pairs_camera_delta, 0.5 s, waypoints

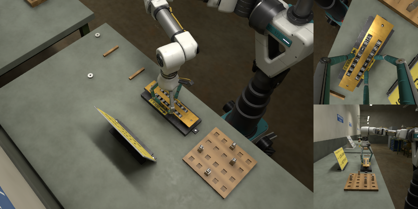R 46 -4 1211, 1 53 85, -73 59 -35, 66, tips 0 -46 200, 30 19 199, -30 20 199. Base. Camera 1090, 0 -52 -85

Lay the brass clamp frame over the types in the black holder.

position x=+0 y=+5 z=+10 rotation rx=-0.1 ry=-0.6 rz=-0.2 grip=-15 thumb thumb_x=+0 thumb_y=+18 thumb_z=-2 index index_x=+0 index_y=-12 index_z=-1 middle middle_x=-1 middle_y=-10 middle_z=-1 | base forward=+0 left=+0 turn_left=+0.0
